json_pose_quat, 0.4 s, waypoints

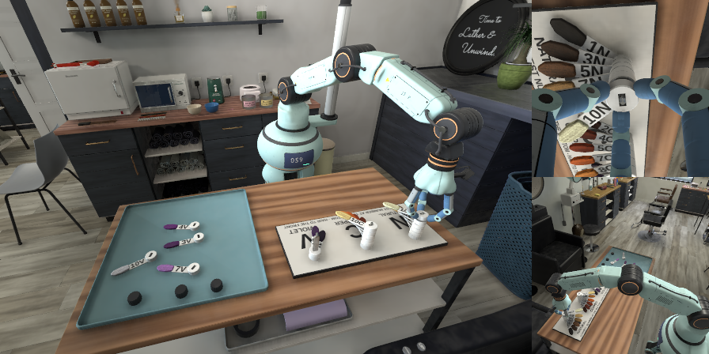R 651 157 99, 0 -1 -100, 84 -54 1, 24, tips 0 -19 145, 19 11 145, -16 10 146. Base. Camera 1083 -363 567, -83 16 -53, 22 98 -3
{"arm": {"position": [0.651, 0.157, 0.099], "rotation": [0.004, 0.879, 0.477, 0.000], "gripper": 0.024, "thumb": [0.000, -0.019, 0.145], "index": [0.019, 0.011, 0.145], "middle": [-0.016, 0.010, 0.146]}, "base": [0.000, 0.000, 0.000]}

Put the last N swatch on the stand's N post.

{"arm": {"position": [0.651, 0.157, 0.095], "gripper": 0.010, "thumb": [0.000, -0.017, 0.144], "index": [0.016, 0.009, 0.144], "middle": [-0.013, 0.008, 0.144]}}
